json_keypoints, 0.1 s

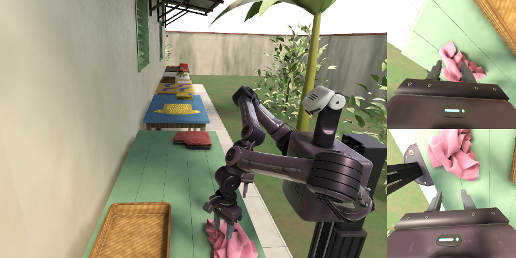R 338 -58 1006, 0 -1 -100, 99 -15 0, 47. L 433 157 1005, 0 0 -100, 60 -80 0, 47. Base. Camera 575 812 1625, -4 -94 -35, -100 3 3
{"right": {"points": [337.4, -57.3, 1125.6, 304.7, -52.9, 1005.5, 370.4, -63.0, 1005.7]}, "left": {"points": [433.5, 156.5, 1125.4, 453.7, 129.7, 1005.3, 413.1, 183.3, 1005.4]}, "base": [0.0, 0.0, 0.000]}

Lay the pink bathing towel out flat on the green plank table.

{"right": {"points": [328.6, -47.6, 1114.1, 296.8, -43.2, 994.2, 359.8, -51.2, 994.0]}, "left": {"points": [436.1, 159.3, 1113.7, 452.2, 130.0, 993.6, 419.5, 188.7, 993.7]}, "base": [-0.1, 0.0, 0.000]}
